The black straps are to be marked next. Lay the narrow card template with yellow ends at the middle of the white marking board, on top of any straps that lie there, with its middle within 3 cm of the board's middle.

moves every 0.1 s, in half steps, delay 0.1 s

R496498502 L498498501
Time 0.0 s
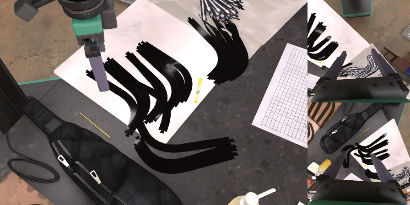C558 R473613344500600500485500599080e403570323 L479631446500600500485500599080e433564505

R497506503500496500500
R498520505498488501488
R505540511495476504500
R515562520493464505490
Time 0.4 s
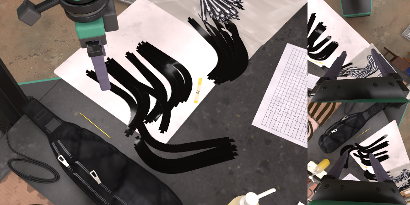C558 R473617345499600499476501597068e405573322 L479631446500600500485500599080e433564505

R532576521493456505500e564618515 L499500503
R549578525491454506500e576624532
R562574531491452506490e579590546
R572568533490450506500e579552552
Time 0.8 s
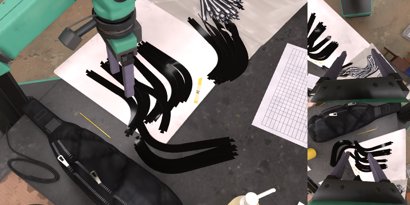C558 R483634350495600493445503583048e419595328 L479631446500600500485500599080e433564505

R581564534490448506490e579528556
R588560531489448505500e577516562 L496498502
R591556528491448504490
R593556527491448504500
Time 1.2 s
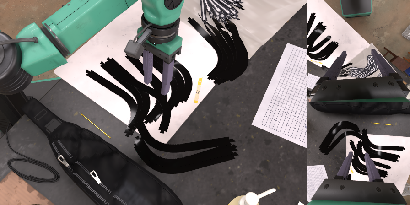C558 R501648357493598484418503556028e436600342 L479631446500600500485500599080e433564505

R588554525491450504496
R580552522492456501500
R564542515494466500500
R542530509495480498500
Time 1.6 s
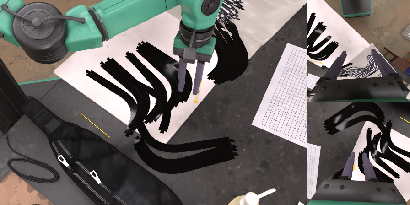C558 R518660362495597477404501527024e448601361 L479631446500600500485500599080e433564505

R523516504497492497500
hold
hold
R497498499501500497500
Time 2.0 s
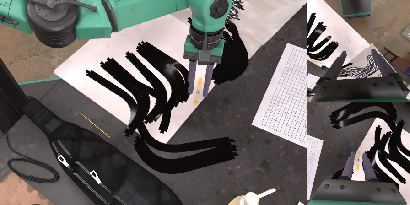C558 R521662363496597475403502524024e449600365 L479631446500600500485500599080e433564505

hold
hold
R498506501498500501492
R496518502
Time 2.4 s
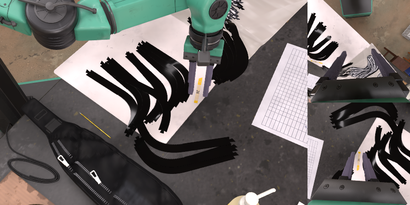C558 R521663362496597476403502524024e449601365 L479631446500600500485500599080e433564505

R497530503496500500500
R496536502496500500500
R496528500
R496518502498500501500
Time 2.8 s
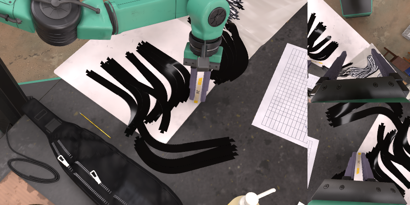C558 R521670363496596473403503524016e450603369 L479631446500600500485500599080e433564505

R496510502
R499506503
hold
R496506502
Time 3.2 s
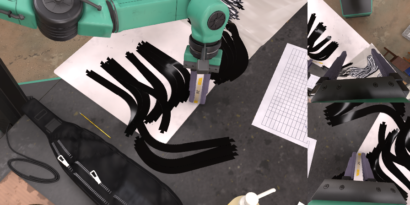C558 R521671362496596472403502524016e450602372 L478631446500600500485500599080e433564505

hold
hold
R500502500500498500500
R504500500500492500500
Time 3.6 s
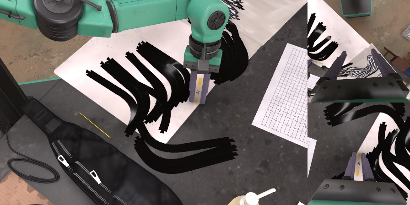C558 R521671362495596472403502523017e451602372 L478631446500600500485500599080e433564505

R515498500499480498500
R522498500501470497500
R524498501501464497500
R522498502499462498500
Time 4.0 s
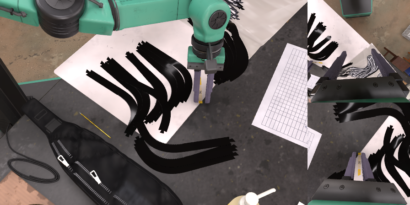C558 R526671363502596473400502500017e451602373 L479631446500600500485500599080e433564505

R521498504500462500500
R520498507500462500500
R519498510499462498500
R517498510499464498500
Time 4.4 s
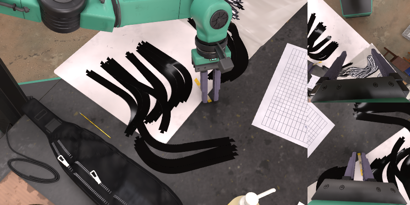C558 R531671364509596474403502476016e451601375 L479631446500600500485500599080e433564505

R509500507500470500500
R500500506500476500500
R497500503502486499500
hold
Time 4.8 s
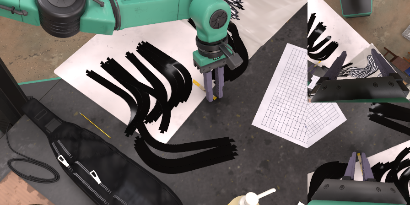C558 R533672365513596476409502459016e451602373 L479631446500600500485500599080e433564505

hold
hold
hold
R494498500499500498497
hold
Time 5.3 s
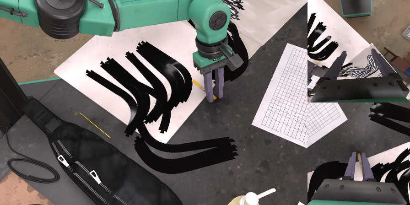C558 R533672365514596476409503459016e451602372 L479631446500600500485500599080e433564505

hold
R496498502500500500497
hold
R496498502500500500497
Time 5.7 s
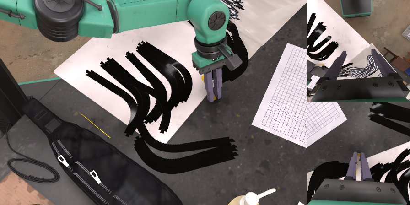C558 R533672365514596476409503459010e450602372 L479631446500600500485500599080e433564505

hold
hold
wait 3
R494488502
R489480505500502500500
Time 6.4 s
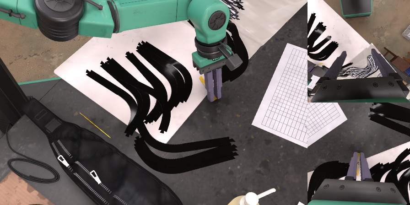C558 R533672365514596476409503459009e450602371 L479631446500600500485500599080e433564505

R474468511498506501500e491494461
R456462520498512501500
R435464531498520501500
R417472540498524501500
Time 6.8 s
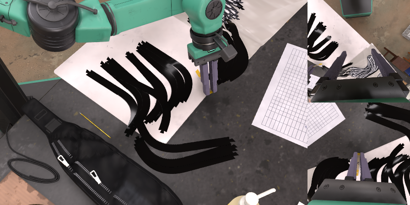C558 R527665368513596474407503464009e447602360 L479631446500600500485500599080e433564505

R408482546498526501500
R405490547498528501500
R405500547499528503500
R408508546499528503500
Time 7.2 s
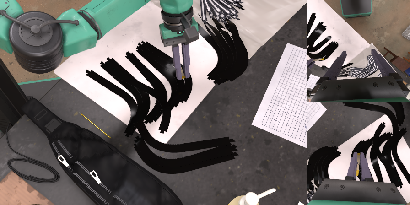C558 R505662379508595471401503485009e441606352 L479631446500600500485500599080e433564505

R416518543499528503500
R427524538498528501500
R447528528498524501500
R468526517499520503500
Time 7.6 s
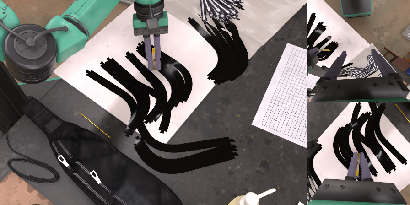C558 R492666386503595469400504502009e438611351 L479631446500600500485500599080e433564505

R484520509501512502500
R491514504
hold
hold
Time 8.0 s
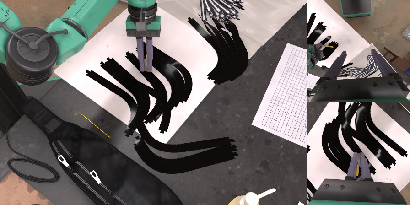C558 R489670387500595469400503509009e437612352 L479631446500600500485500599080e433564505

R498500501
hold
R498500501500500500509
hold
hold
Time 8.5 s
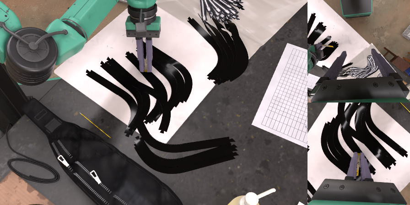C558 R489670388500595469400503509011e437612352 L479631446500600500485500599080e433564505

hold
R498498501
R498488501
R496474502500500500506e507486497
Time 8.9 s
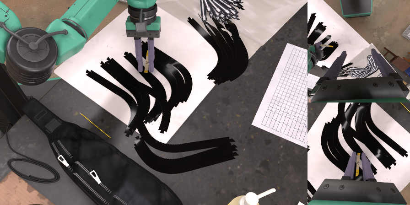C558 R489670388500595469400503509018e437612352 L479631446500600500485500599080e433564505

R494450500e513466488
R487430499500500500513e512456482
R478420498e511448478
R471422499498500501514e508444477
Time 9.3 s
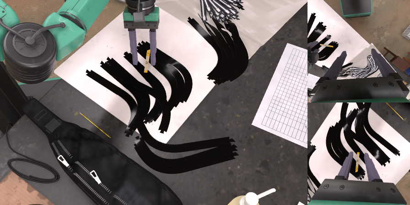C558 R487659388500595469400503509037e439603348 L479631446500600500485500599080e433564505

R473440498e507452484
R480464499e502468488
R489484500
hold
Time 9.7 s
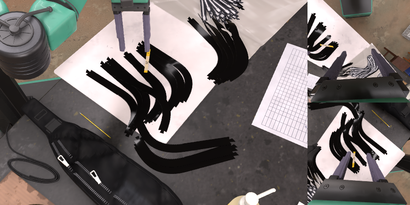C558 R482648387500595469400503509051e440596345 L479631446500600500485500599080e433564505

hold
R498498501
hold
R496496502
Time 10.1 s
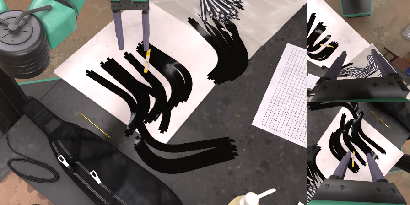C558 R482648387500595469400503509051e440596345 L479631446500600500485500599080e433564505

R494496502
hold
hold
hold
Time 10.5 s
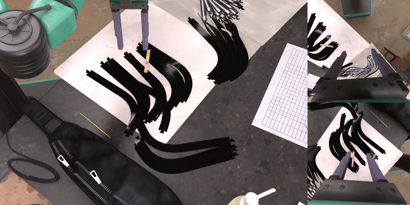C558 R482648387500595469400503509051e440596345 L479631446500600500485500599080e433564505

hold
R498498501
hold
hold
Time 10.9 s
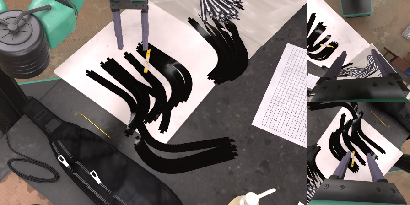C558 R482648387500595469400503509051e440596345 L479631446500600500485500599080e433564505

hold
hold
hold
hold
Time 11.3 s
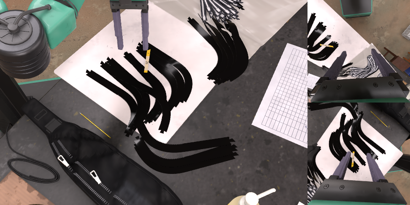C558 R482648387500595469400503509051e440596345 L479631446500600500485500599080e433564505

hold
hold
hold
hold
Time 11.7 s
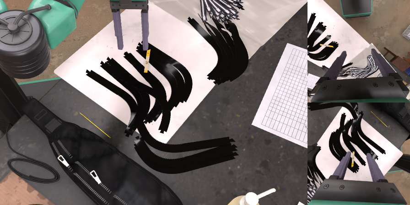C558 R482648387500595469400503509051e440596345 L479631446500600500485500599080e433564505

done
